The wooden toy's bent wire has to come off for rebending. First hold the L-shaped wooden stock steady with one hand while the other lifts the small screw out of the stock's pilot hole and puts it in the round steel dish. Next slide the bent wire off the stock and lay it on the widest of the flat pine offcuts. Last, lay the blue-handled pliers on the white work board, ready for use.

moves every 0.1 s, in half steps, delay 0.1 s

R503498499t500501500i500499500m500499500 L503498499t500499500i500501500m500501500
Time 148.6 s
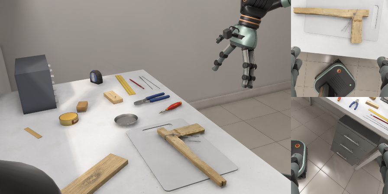C523 R610598649443556440419472552126t500425646i512574647m488574647e697529638 L562577471470595494458493590126t500575645i512426647m488426647e598479410

R499498497498500499500t500509500i500491500m500491500 L503498499504490501500t500491500i500509500m500509500
R496496492495502497500t500512500i500488500m500488500 L503498499508476503500t500488500i500512500m500512500
R487494487492504494500t500511500i500489500m500489500 L501500498513456502500t500489500i500511500m500511500
R482492480487504491500t500508499i500490499m500490499 L501500498519438504500t500492500i500511500m500511500
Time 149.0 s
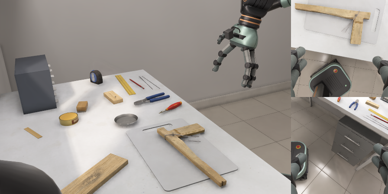C523 R608598648443556439419476554109t500436646i512562647m488562647e696530638 L562577472470595494443488581109t500564646i512438647m488438647e598479410

R475488473483504486500t500506500i500489500m500489500 L501498498525420505500t500493500i500511500m500511500
R465486466478506483500t500506500i500489500m500489500 L503498499529406508500t500494500i500511500m500511500
R460484463475508480500t500506500i500488500m500488500 L503498499532400507500t500494500i500511500m500511500
R457484456471510478500t500507500i500489500m500489500 L503498499534394507500t500494500i500511500m500511500
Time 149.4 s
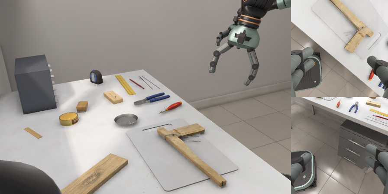C523 R601595641447552433420494560088t500444646i512549647m488549647e690533635 L562577471470595493408473527089t500556646i512450647m488450647e599481410

R459484457471510478500t500508500i500489500m500489500 L500498500533396508500t500493500i500511500m500511500
R456484458470510477500t500508500i500488500m500488500 L500500500533394508500t500492500i500511500m500511500
R459482457470508477500t500509500i500488500m500488500 L504498498534396507500t500491500i500511500m500511500
R460482456471508478500t500509500i500488500m500488500 L504498498534396507500t500491500i500505500m500505500
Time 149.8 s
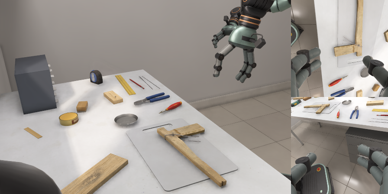C523 R593592632450546427425521563065t500453646i512536647m488536647e682537631 L562577471470595494417470452067t500547646i512463647m488463647e598480410

R456484458471510478500t500509500i500488500m500488500 L502498501534394507500t500491500i500505500m500505500
R456484458471510478500t500511500i500494500m500494500 L500498500534394507500t500491500
R459484457471508478500t500512500i500494500m500494500 L503498499533394508500t500498499i500504499m500504499
R459484457471508478500t500512500 L504498498534394507500t500489498i500510498m500510498
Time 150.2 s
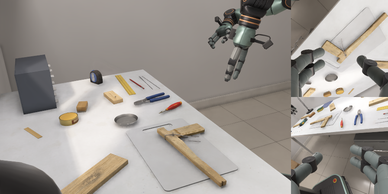C523 R583589623452538421435545561043t500466646i512526647m488526647e673539627 L561577471470595493476486404053t500538646i512468647m488468647e598480410

R459484457471510478500t500501499 L504498501534394507500t500498500i500502500m500502500
R457484456470510477500t500507498i500493498m500493498 L503498499534394507500t500489498i500506499m500506499
R459484457471510478500t500505500i500499500m500499500 L502500501534394507500t500500501i500495501m500495501
R459482457471510478500t500508499i500496499m500496499 L501498498532396507500
